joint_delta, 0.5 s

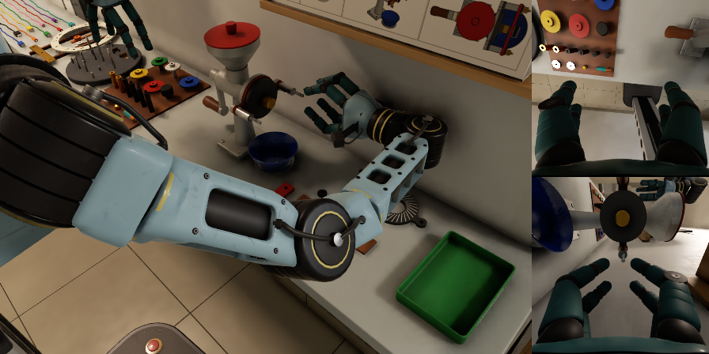R joints 35 27 -22 56 -57 84 85, 559 -145 146, 9 100 -3, 1 3 100, 26, tips 19 -22 131, 19 21 131, -19 21 131, -19 -21 131. L joints 90 65 -80 118 95 -99 143, 418 253 223, 0 0 -100, 0 -100 0, 112, tips 19 66 131, 19 -66 131, -19 -66 131, -19 66 131. Torso joints 703. Base. Camera -2 -539 595, 52 51 -69, 64 -76 -8

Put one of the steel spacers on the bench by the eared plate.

R503460485505496459501500t500501500i500500500m500500500r500499500 L500500500500501500500500 B500500500
